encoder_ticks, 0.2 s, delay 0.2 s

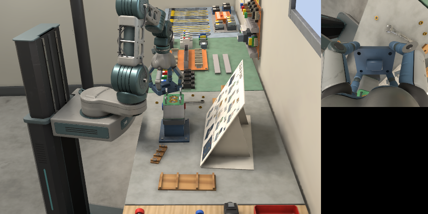R joints 14 -96 6 124 0 50 86, 263 264 939, 0 0 -100, 100 -7 0, 111, tips 0 -64 157, 65 0 158, 0 66 157, -66 0 158. Torso joints 587. Base. Camera 767 -1436 1713, -27 86 -44, 96 27 -5
2205,956,2114,3457,2049,2618,3032,111,0,-64,157,65,0,158,0,66,157,-66,0,158,587,0,0,2048

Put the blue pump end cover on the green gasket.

2243,986,1966,3421,2045,2805,2661,96,0,-49,156,42,0,156,0,41,155,-41,0,156,587,0,0,2048
